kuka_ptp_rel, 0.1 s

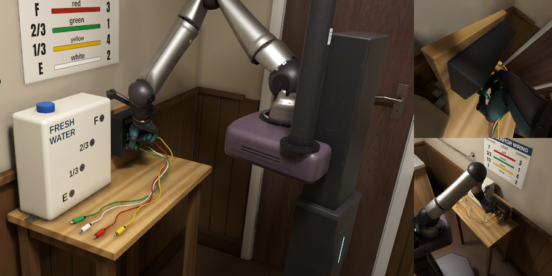R joints 0 55 35 107 94 -55 -17, 502 138 891, 11 22 -97, 40 -90 -16, 0, tips 19 37 106, 18 57 108, 6 46 62, -10 43 55, -22 42 51. Torso joints 776. Base. Camera -422 996 1420, 56 -75 -35, -78 -62 8

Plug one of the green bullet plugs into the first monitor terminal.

PTP_REL {A1 0.28, A2 -0.35, A3 -0.08, A4 1.28, A5 -0.72, A6 0.60, A7 0.95}
GRIP(0.1)
SET_base({forward 0.5, left -0.1, turn_left -0.04})
